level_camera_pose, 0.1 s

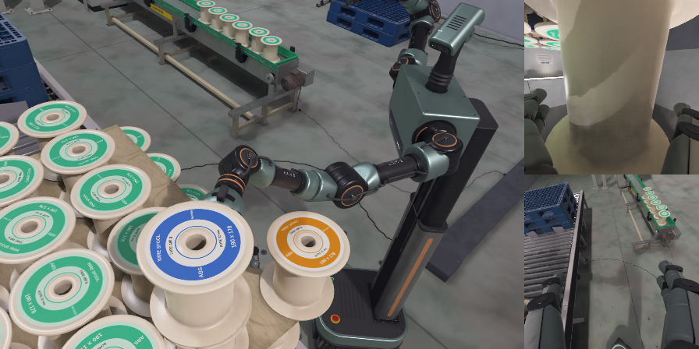R 321 537 1650, -50 63 59, 80 9 59, 126, tips 0 -75 146, 12 74 147, -12 74 147. L -69 577 423, -23 6 -97, 97 -1 -23, 126, tips 0 92 134, 12 -91 135, -12 -91 135. Camera 2112, 4 67 74, 100 -6 0
R580634662450563559580509559126t500500500i500500500m500500500 L483644356477506403597499477126t500500500i500500500m500500500

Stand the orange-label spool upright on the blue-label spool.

R580634663450563559580509559126 L486646365486504401599497486126
